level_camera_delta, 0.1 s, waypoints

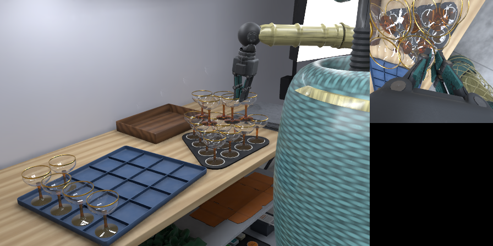R 201 394 1391, -11 99 7, 81 13 -57, 11. Camera 631, -1 34 94, 100 3 0

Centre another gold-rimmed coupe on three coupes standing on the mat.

R501514500500500501489
